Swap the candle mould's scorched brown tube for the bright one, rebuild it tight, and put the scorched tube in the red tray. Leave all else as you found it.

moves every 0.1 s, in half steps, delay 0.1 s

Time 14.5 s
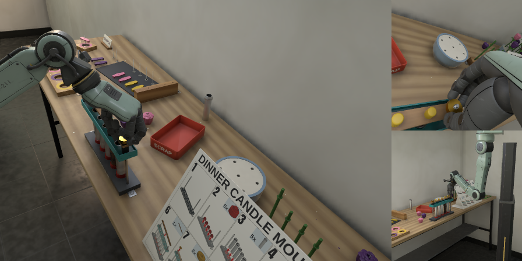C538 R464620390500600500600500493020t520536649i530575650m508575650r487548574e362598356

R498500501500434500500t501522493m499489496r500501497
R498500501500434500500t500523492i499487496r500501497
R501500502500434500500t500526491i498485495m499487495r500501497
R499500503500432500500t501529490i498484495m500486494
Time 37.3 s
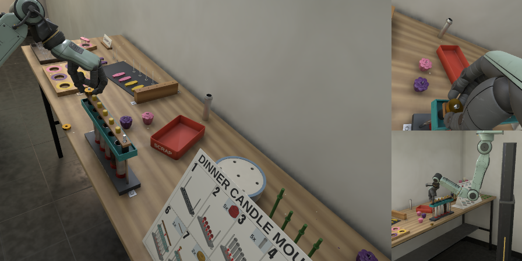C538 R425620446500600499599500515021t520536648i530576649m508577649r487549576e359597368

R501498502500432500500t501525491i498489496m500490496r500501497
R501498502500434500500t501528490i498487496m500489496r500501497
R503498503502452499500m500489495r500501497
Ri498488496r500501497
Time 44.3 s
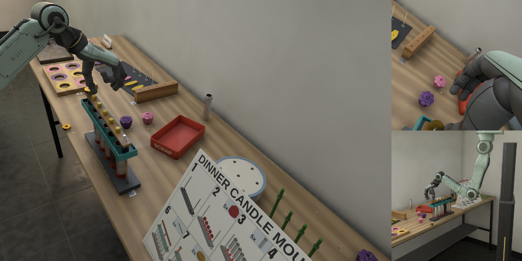C538 R437618450500600500584500554046t512523648i531588650m509588650r487548580e365596368

R459500528t511503501
R453502505500500500500t508498501
R458502482t504495501
R478498465t499495500
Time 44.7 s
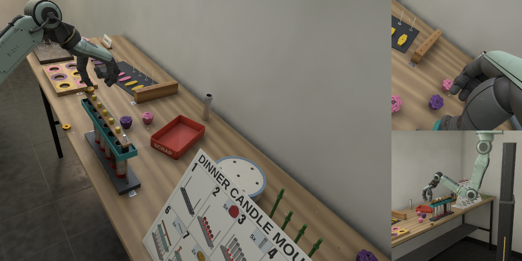C538 R429618454500600499584500554040t523529649i531588650m509588650r487548580e363596370

R499498458t497496500
R520500466500498500500t494497500
R536502475t492499500
R543500496t492503499
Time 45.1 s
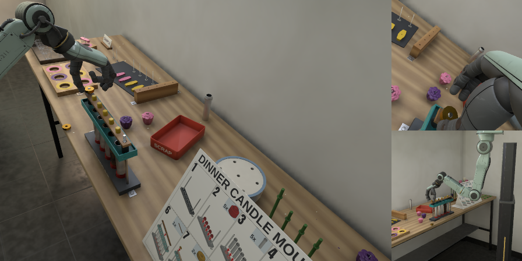C538 R430618447500600500584500555050t523519649i531588650m509588650r487548580e360597364

R544498519t494507499
R527498537t498509499
R505498547t503509499
R480500540t506507500
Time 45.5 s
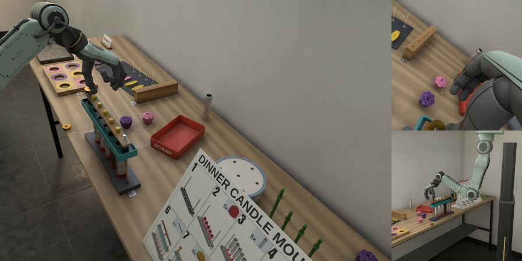C538 R437618451500600500584500555046t512523648i531588650m509588650r487548580e365596368

R463500527t508503501
R455500504t508498501
R460500482t506494501
R477502463t503491502
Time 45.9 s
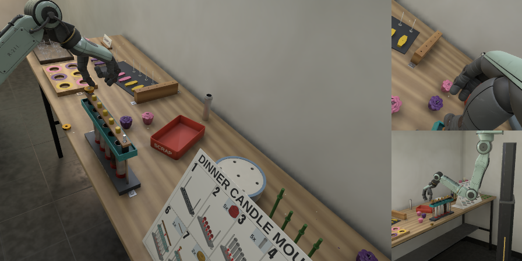C538 R430618455500600500583500555035t522534647i531588650m509588650r487548580e364596370

R496500457500498500500t498490502
R520500464t496493501
R537502477t494498500
R544500500t495502499
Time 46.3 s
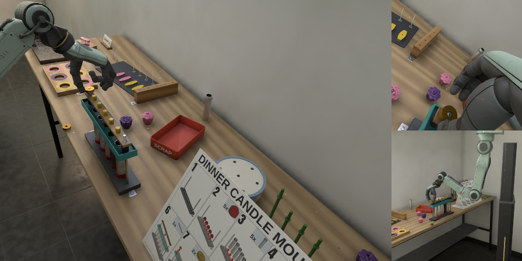C538 R430618447501600500583500556051t522518650i531588650m509588650r487548580e360597364

R540500520t497505499
R521500537t501506499
R501500546t504506500
R477500539t505503500
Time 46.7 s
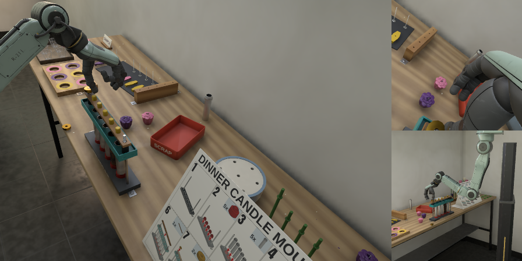C538 R437618451500600500583500556044t514525648i531588650m509588650r487548580e365596368

R462500525t506498501
R456500502t504495501
R461500479501498502500t502494501
R480500465t500495500
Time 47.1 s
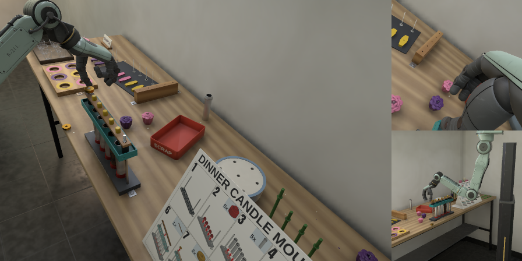C538 R429618454500600500583500556042t522527649i531588650m509588650r487548580e363596370

R495500460t498496500
R494502468500500500500t497498500
R485502480t497500500
R487502492t498502500
